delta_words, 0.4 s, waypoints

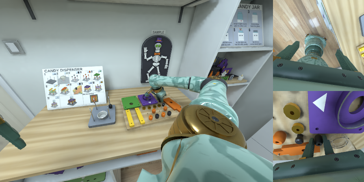R 189 440 578, 34 91 23, -56 0 83, 26. L -280 194 54, 0 100 0, 51 0 86, 110. Base. Head -60 32. Camera 479, 0 53 85, 100 0 0

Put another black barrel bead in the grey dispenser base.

R up 33 away 1 tipaway 0 close 9 L right 0 B500500500
